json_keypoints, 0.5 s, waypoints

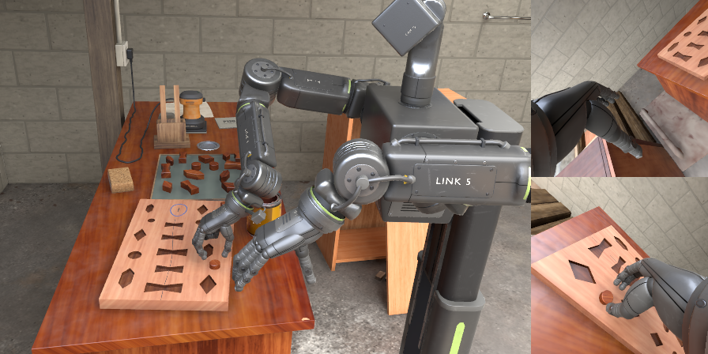R 467 88 61, 0 0 -100, 100 6 0, 32, tips 12 17 104, 20 61 105, 6 61 105, -8 34 52, -18 33 48. L 353 447 272, 0 0 -100, -100 0 0, 81, tips 13 10 103, 18 -89 104, 3 -90 105, -11 -90 102, -24 -88 86. Base. Camera 393 1040 720, -3 -90 -44, -100 1 4
{"right": {"points": [466.8, 87.4, 180.5, 441.5, 86.3, 60.4, 493.0, 89.6, 60.6], "thumb": [12.1, 17.2, 104.4], "index": [20.1, 61.3, 105.4], "middle": [5.6, 61.3, 105.5], "ring": [-8.2, 34.3, 52.1], "little": [-17.8, 32.8, 48.5]}, "left": {"points": [353.2, 447.2, 391.7, 302.6, 447.0, 271.9, 403.2, 446.9, 271.6], "thumb": [12.6, 10.4, 103.3], "index": [17.7, -89.1, 104.2], "middle": [3.3, -89.6, 105.2], "ring": [-10.6, -90.1, 102.1], "little": [-23.7, -87.9, 85.7]}, "base": [0.0, 0.0, 0.000]}

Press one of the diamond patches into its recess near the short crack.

{"right": {"points": [542.1, -88.6, 190.5, 512.4, -89.7, 70.5, 571.7, -88.0, 70.5], "thumb": [13.1, 13.5, 104.4], "index": [20.1, 65.2, 105.4], "middle": [5.6, 65.3, 105.5], "ring": [-8.2, 34.2, 54.6], "little": [-17.7, 32.6, 49.8]}, "left": {"points": [353.1, 446.7, 392.0, 302.5, 446.5, 272.1, 403.1, 446.4, 271.9]}, "base": [0.0, -0.1, 0.000]}
